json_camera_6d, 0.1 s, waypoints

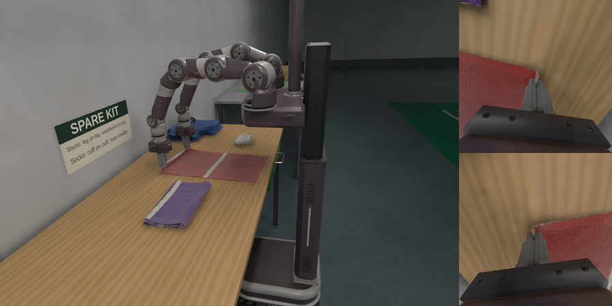R -234 -31 1603, 6 93 37, 97 4 -25, 5. L -316 58 1389, 6 92 38, -97 -3 24, 5. Base. Camera 1401, -5 -92 -38
{"right": {"position": [-0.234, -0.031, 1.603], "rotation": [0.243, -0.376, 0.894, 0.968, 0.041, -0.246], "gripper": 0.005}, "left": {"position": [-0.316, 0.058, 1.389], "rotation": [-0.235, 0.381, -0.894, -0.970, -0.034, 0.240], "gripper": 0.005}, "base": [0.000, 0.000, 0.000]}

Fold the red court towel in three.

{"right": {"position": [-0.227, -0.062, 1.592], "rotation": [0.244, -0.380, 0.892, 0.967, 0.029, -0.252], "gripper": 0.004}, "left": {"position": [-0.308, 0.032, 1.369], "rotation": [-0.239, 0.375, -0.896, -0.968, -0.020, 0.250], "gripper": 0.004}, "base": [0.000, -0.001, 0.000]}
